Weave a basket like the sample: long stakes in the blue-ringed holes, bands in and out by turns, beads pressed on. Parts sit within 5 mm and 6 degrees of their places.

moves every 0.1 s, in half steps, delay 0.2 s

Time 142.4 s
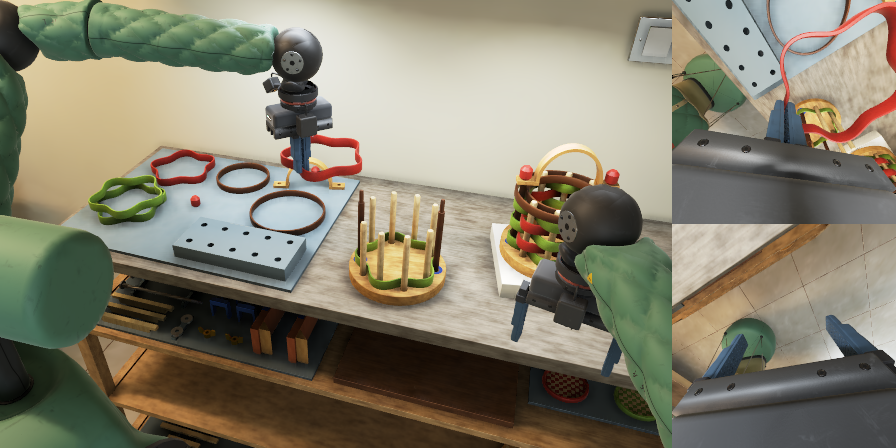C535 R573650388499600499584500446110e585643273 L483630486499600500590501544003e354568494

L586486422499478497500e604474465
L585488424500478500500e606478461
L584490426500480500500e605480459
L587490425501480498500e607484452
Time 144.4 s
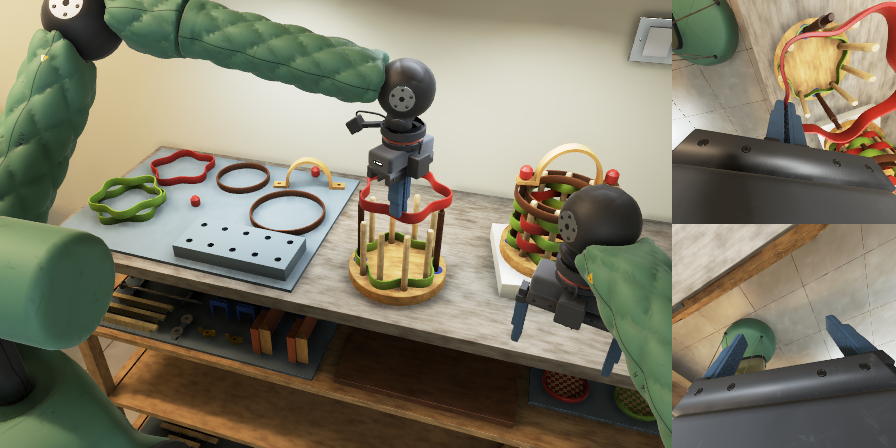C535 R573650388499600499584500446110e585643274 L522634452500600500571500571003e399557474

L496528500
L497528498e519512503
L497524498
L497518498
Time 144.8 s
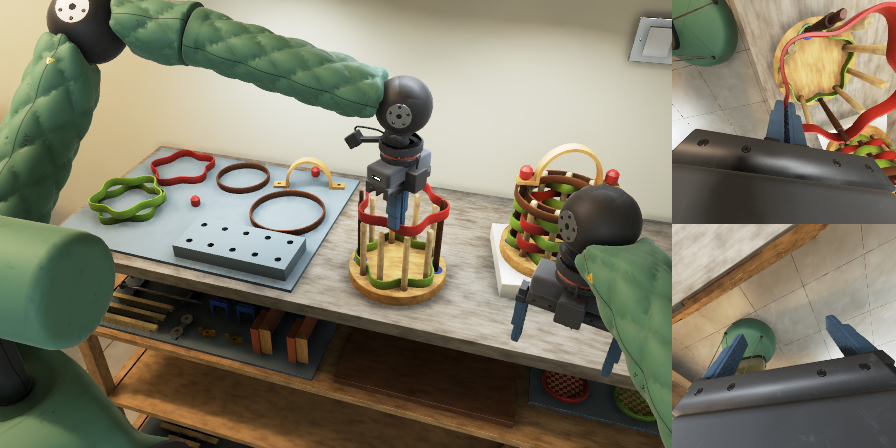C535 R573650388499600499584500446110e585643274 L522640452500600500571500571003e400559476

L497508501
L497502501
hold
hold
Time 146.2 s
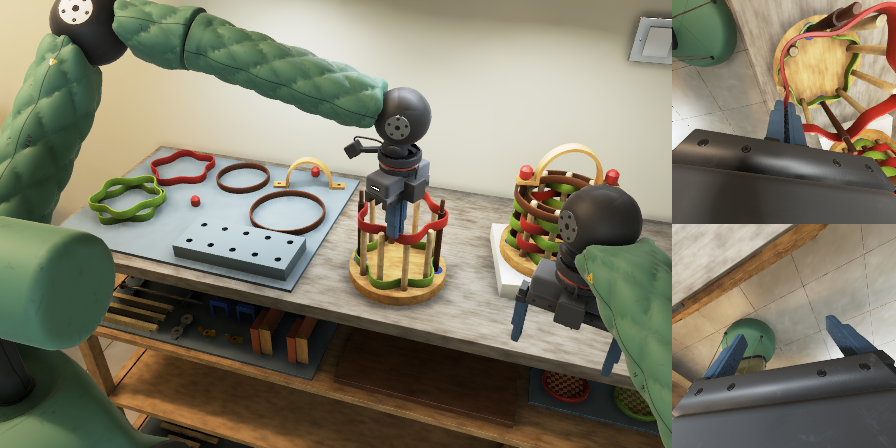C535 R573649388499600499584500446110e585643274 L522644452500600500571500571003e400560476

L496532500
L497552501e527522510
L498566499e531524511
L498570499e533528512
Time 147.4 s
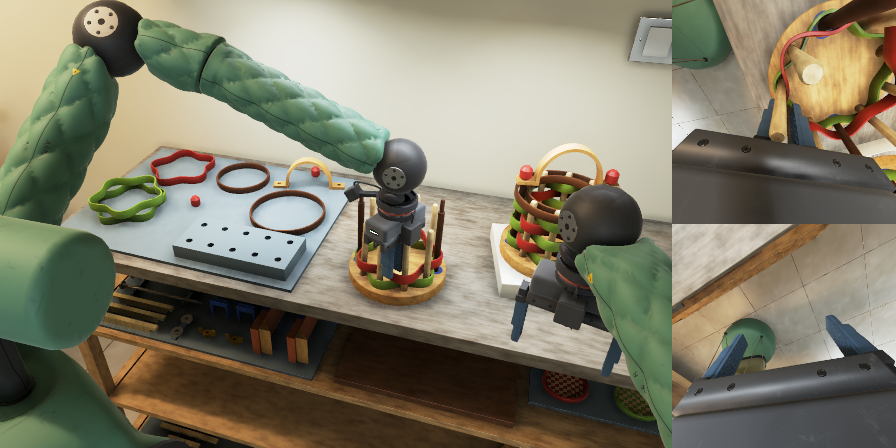C535 R573649388499600499584500446110e585643274 L522665452499600500571501571018e406566480

hold
hold
L497480501
L497458501
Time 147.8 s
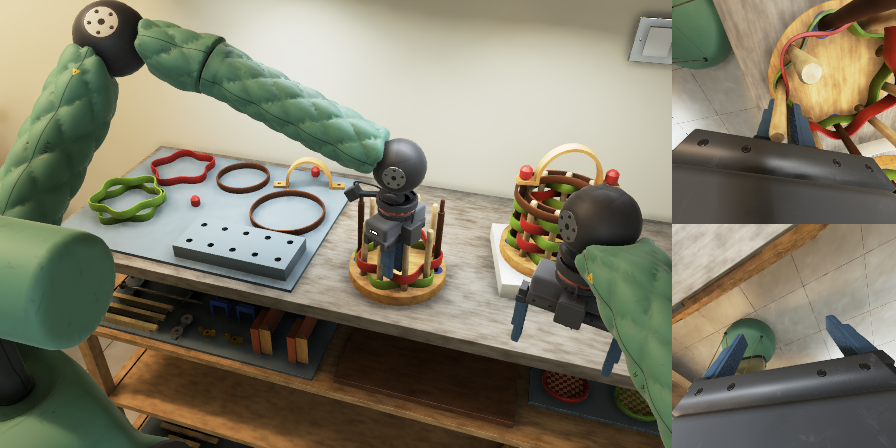C535 R573650388499600499584500446110e585643274 L522665452499600500571501571018e406566480

L497424501
L498400499e488478485
L496388500e486474481
L490398501500502500500e486480484
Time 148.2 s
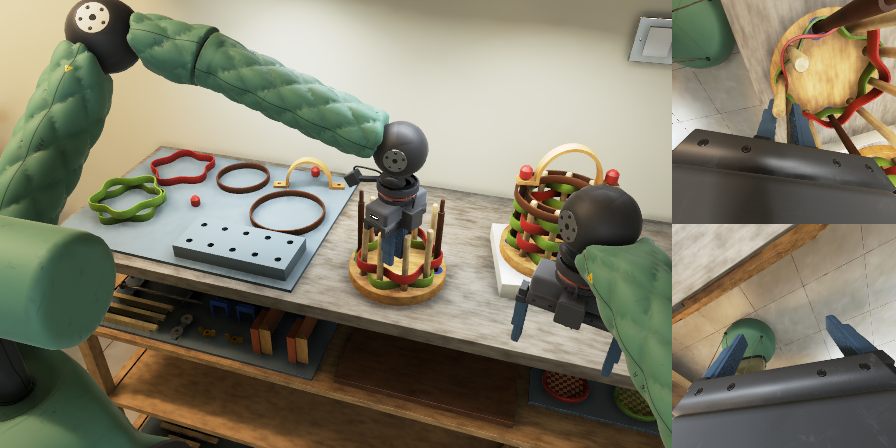C535 R573650388499600499584500446110e585643274 L522655453499600500571501571018e403564479

L477422509500506500500e478490498
L460454517500510500510e468500513
L434486531500518500500e449510531
L411504542500524500500e427518546
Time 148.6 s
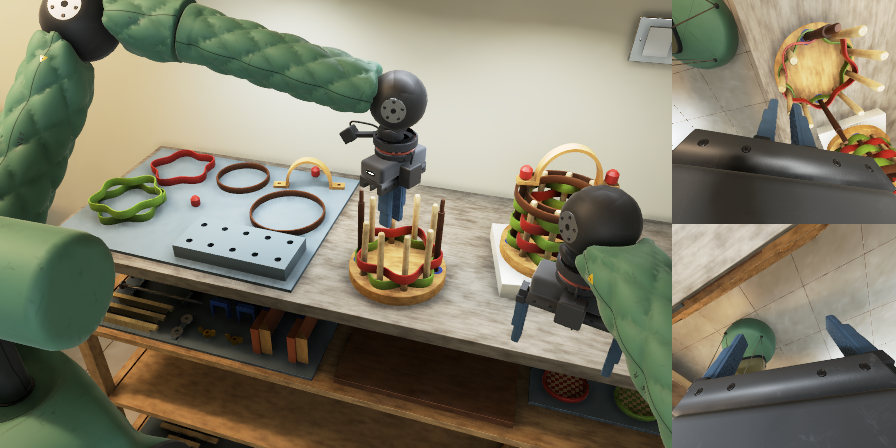C535 R573650388499600499584500446110e585643274 L519637454500600500573500569018e397558476

L396514547500528500500e414526552
L393516548500530500500e411530550
L390518548500530500500e406536549
L393518548500530500500e406538546
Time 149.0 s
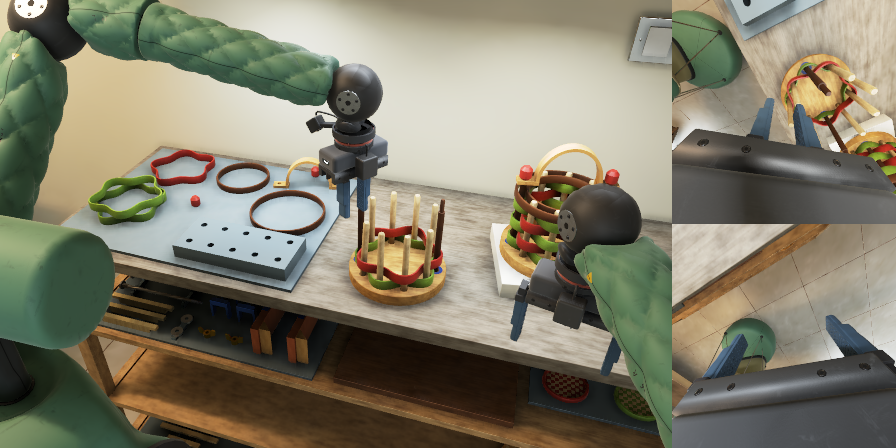C535 R573649388499600499584500446110e585643274 L501638462500600500583500555028e381560484

L390518548499530502500e404542542
L393518548499530502500e405544536
L392518549500530500500e402548534
L392518549500530500500e401550529
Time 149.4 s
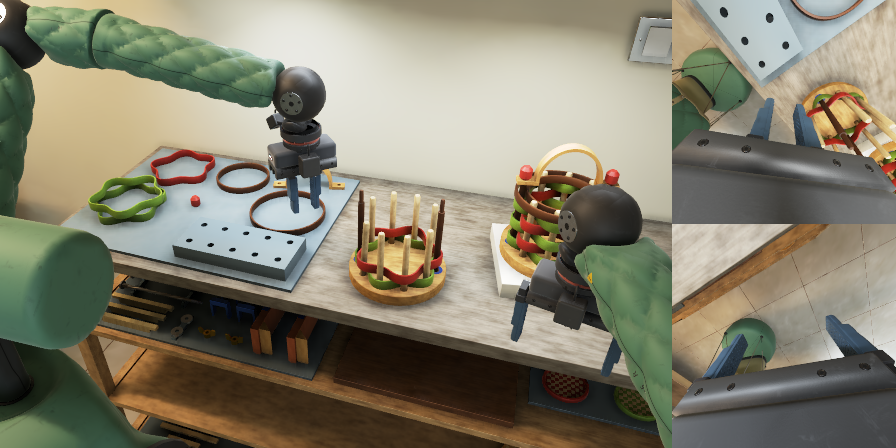C535 R573649388499600499584500446110e585643273 L479642472500600500593500536028e359567493

L392516549502530501500e401554524
L392518549502530501500e400558519
L392518549500530500500e399560513
L392518549499530502500e397562508
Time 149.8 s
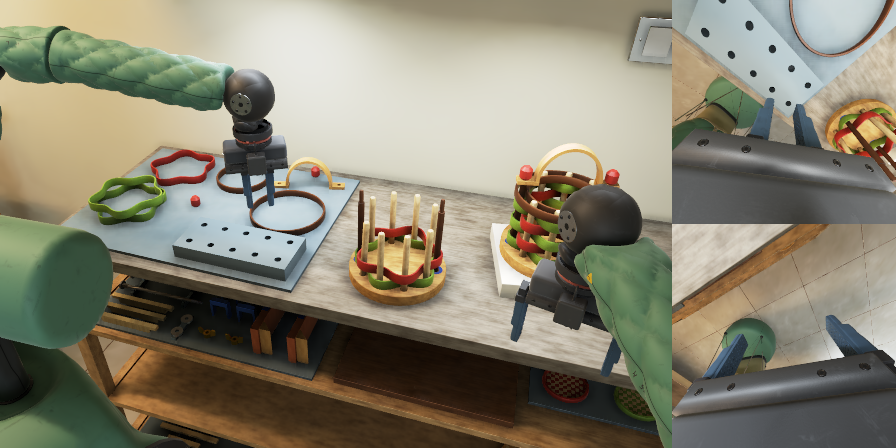C535 R573649388499600499584500446110e585643273 L458646483500600500599500515028e335577498

L390518548499530502500e399566501
L393518548502528501500e402566496
L393516548502528501500e403568492
L395516549500530500500e406570487
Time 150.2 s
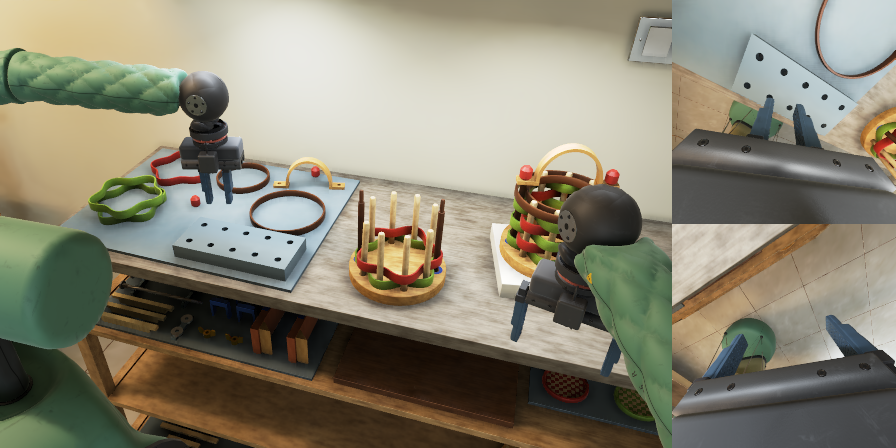C535 R573650388499600499584500446110e585643273 L436651493500600500600500494028e312590499

L392518549500530500500e409574482
L389520550500530500500e410578477
L390520548502530501500e415578474
L392518549501530503500e420574470
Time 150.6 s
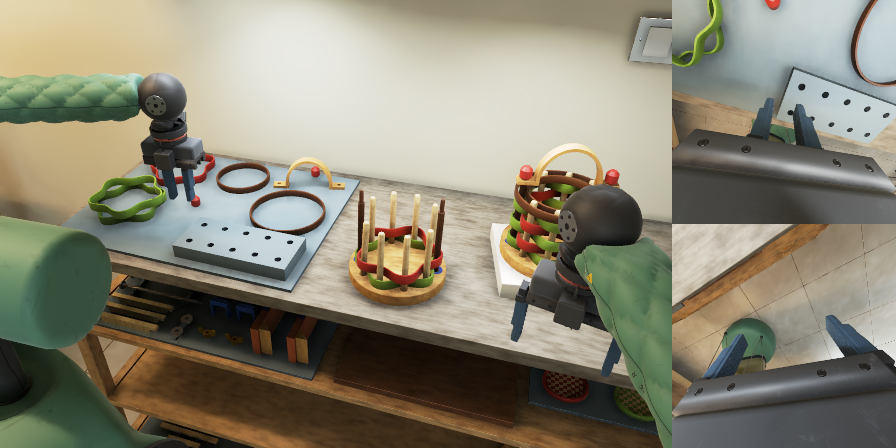C535 R573649388499600499584500446110e585643273 L414655503501600500596499473028e291605496

L395516549501530503500e426572467
L401518546500528500500e435568465
L420522536500522500500
L446524525502514501500
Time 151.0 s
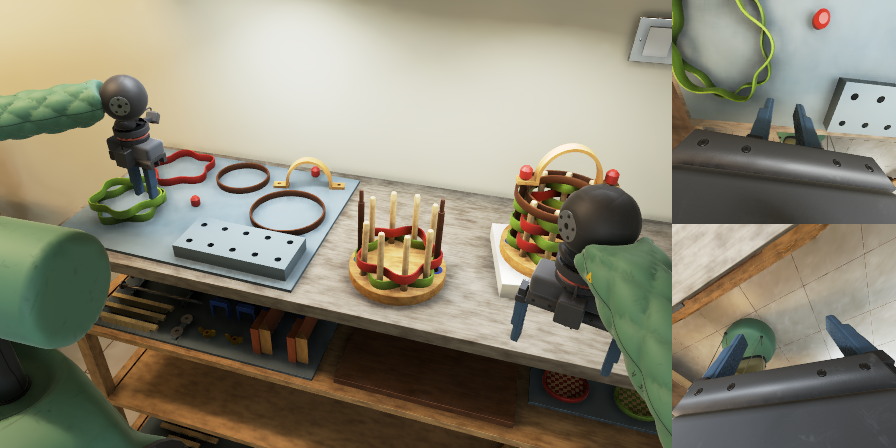C535 R573649388499600499584500446110e585643273 L392659513500600500588500453028e272621489

L476520511
L492516502500502500500
L498506499
hold
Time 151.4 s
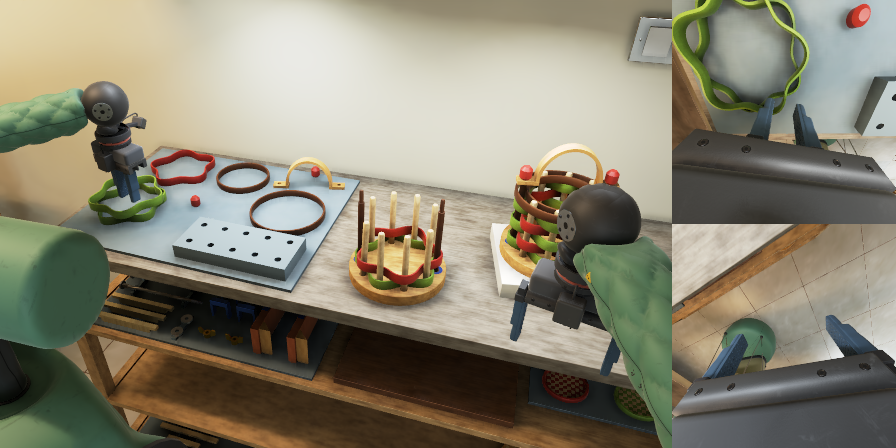C535 R573649388499600499584500446110e585643273 L383664518500600500584500445028e264631484

hold
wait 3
L501498498
hold
L501498498
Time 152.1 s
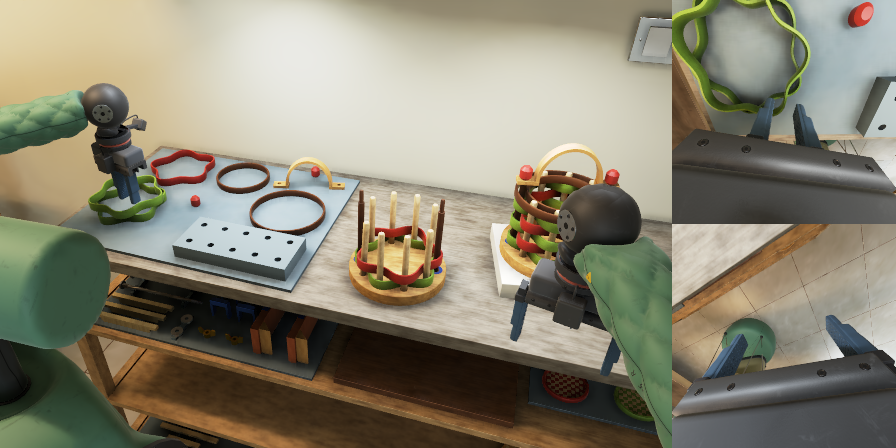C535 R573649388499600499584500446110e585643273 L383664518500600500584500445028e263632484

hold
hold
L498510499
L497522498
L497530498
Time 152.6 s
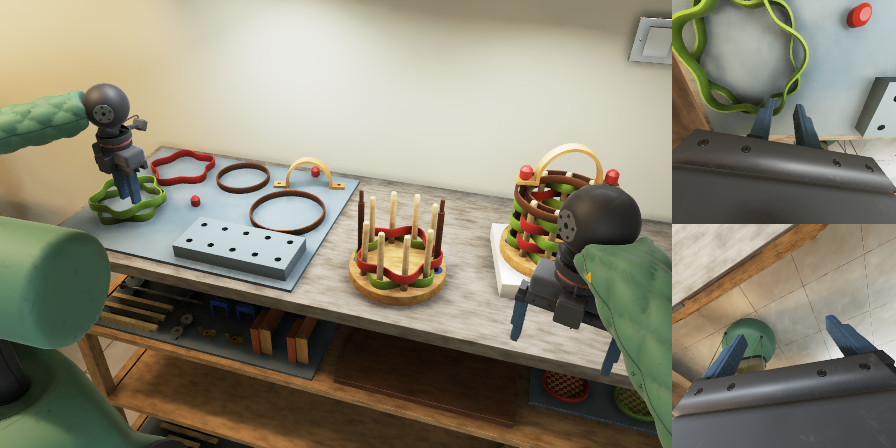C535 R573649388499600499584500446110e585643273 L383665518500600500584500445028e263632484

L498528499
L499516497
L499504497
hold
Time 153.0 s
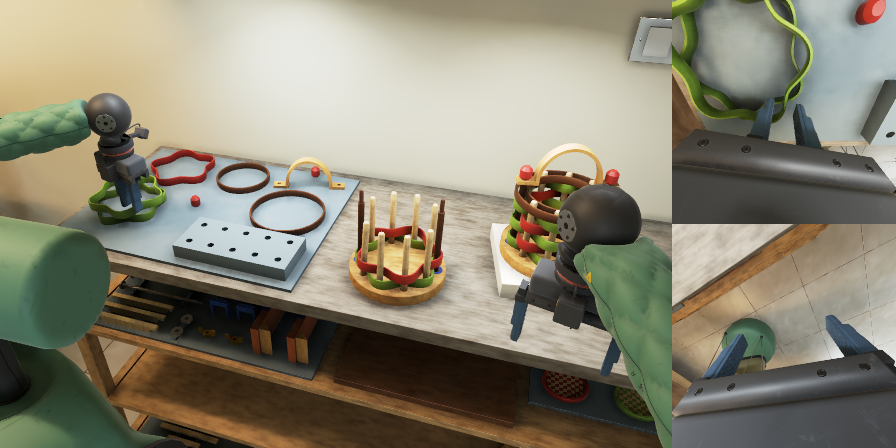C535 R573649388499600499584500446110e585643273 L383670518500600500584500445028e263634484

L498498499500500500472
hold
hold
hold
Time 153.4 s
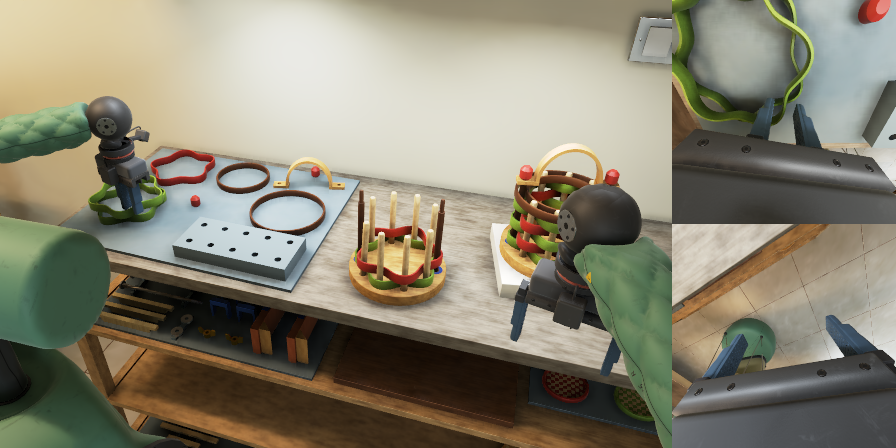C535 R573649388499600499584500446110e585643273 L383671518500600500584500445021e263634484

hold
hold
L498480499
L502462497
L519452489502504501500
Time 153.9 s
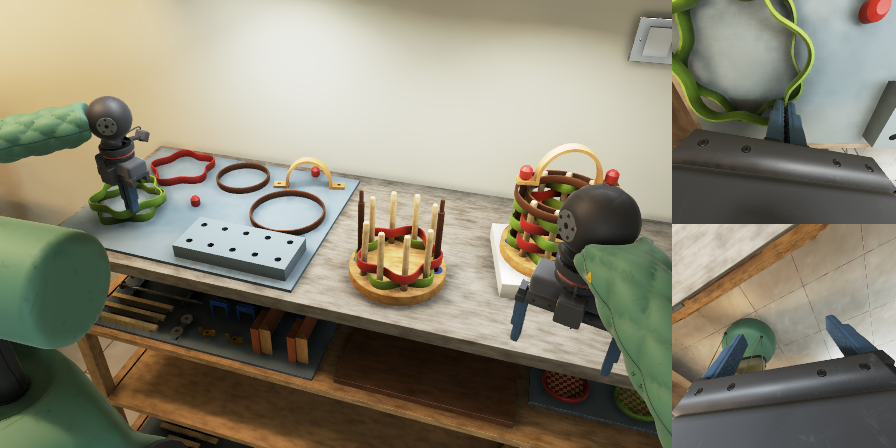C535 R573649388499600499584500446110e585643273 L383671518500600500584500445003e263634484

L542454479502506501500e537450524
L571456467500510500500e558432535
L590458456500514500500e574422541
L599462450500516500500e584420543
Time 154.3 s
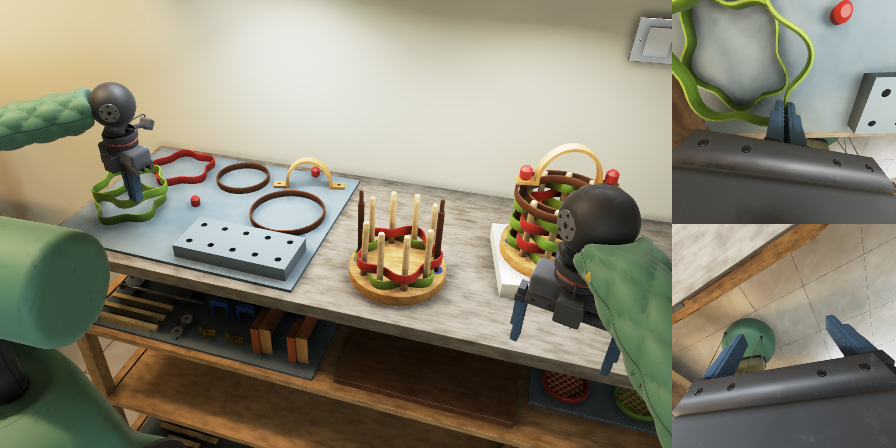C535 R573649388499600499584500446110e585643273 L389662515500600501582500443003e267629486

L602460449500516500500e593420541
L601462451498514499500e595426537
L602462449498514499500e601428535
R498496499 L602464449499514497500e602432530
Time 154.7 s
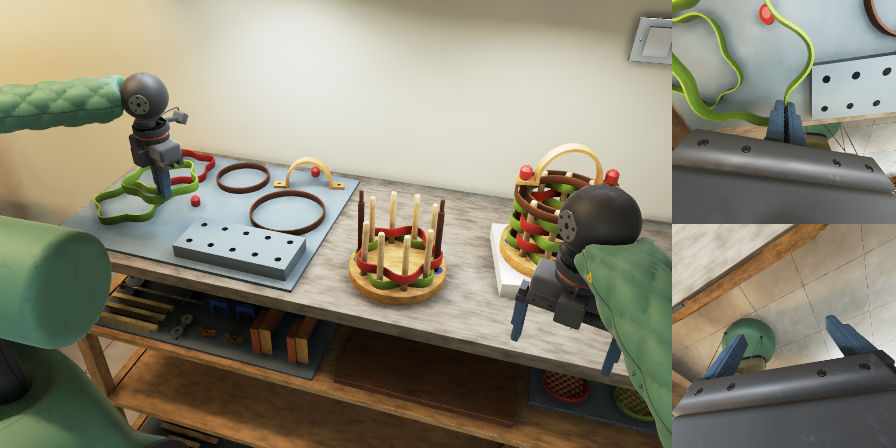C535 R573650388499600499584500446110e585643273 L409654505499600500575501434003e282613494

L598464451501516498500e602438526
L600462452501516498500e606440523
L601462451500516500500e611444519
L601462451498514499500e612448515
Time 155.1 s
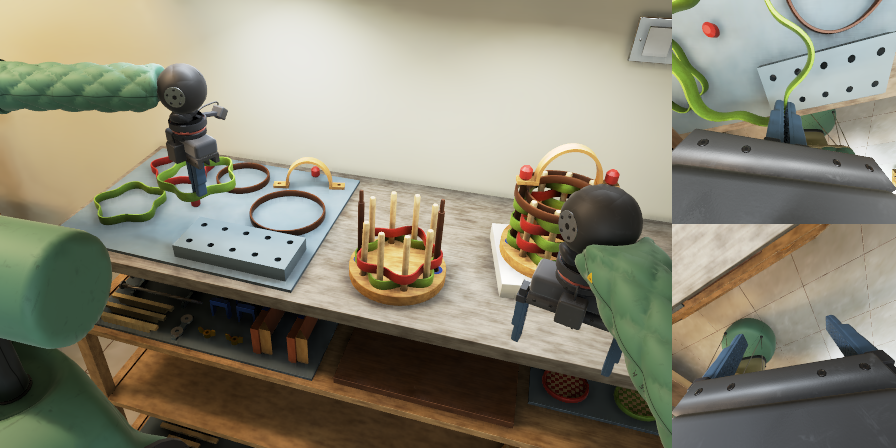C535 R573650388499600499584500446110e585643273 L431647495500600501568501426003e302598499

L598464451498514499500e611454509
L597462453501514498500e611456505
L597464453501514498500e613460502
L601462451501516498500e617462499
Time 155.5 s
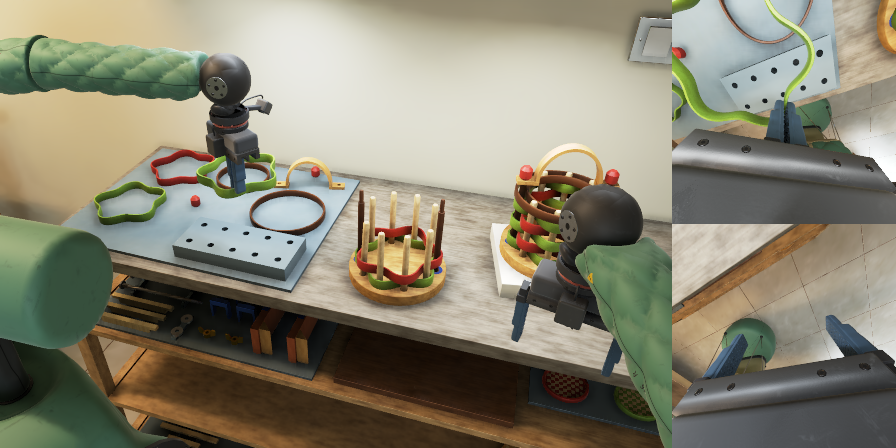C535 R573650388499600499584500446110e585643273 L452640485499600500560500420003e324586502

L601464451500516500500e616468497
L598464451500516500500e615472491
L598466451499514497500e615478488
L601472451499514497500e616482487
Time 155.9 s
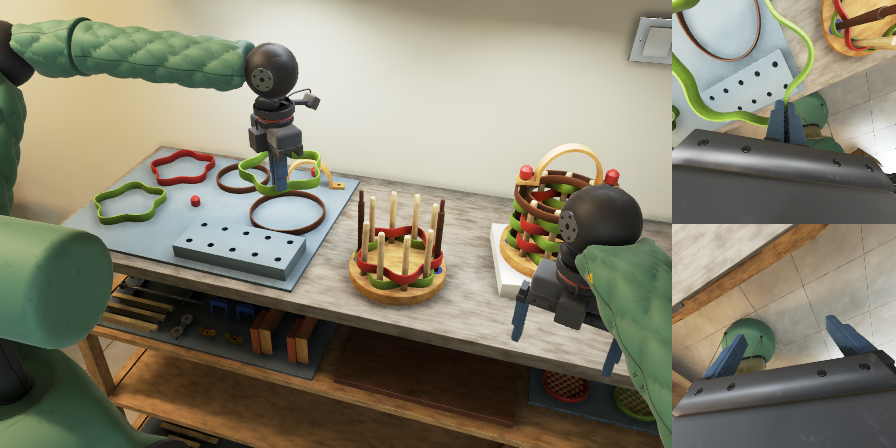C535 R573650388499600499584500446110e585643273 L473633475499600500550501414003e347578501

L604480450501516498500e621488483
L605486449500516500500e626492479
L605490449500516500500e623498475
L604490450501516498500e620500473
